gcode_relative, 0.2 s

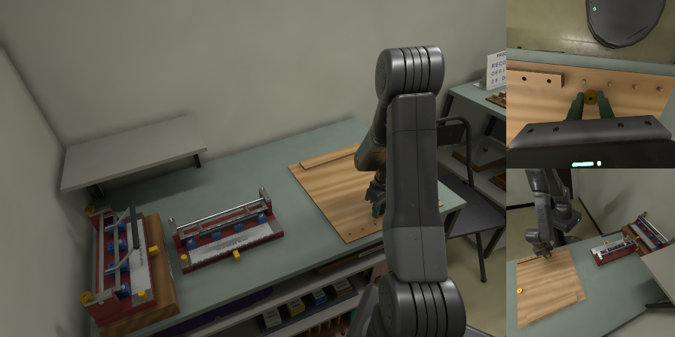R 218 -413 25, 0 0 -100, 44 90 0, 25. Base. Camera 107 386 851, 47 -62 -63, -84 -54 -10

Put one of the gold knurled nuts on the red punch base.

G91 G1 X2.8 Y1.9 Z25.0 A0.0 B0.0 C0.0 S0.0
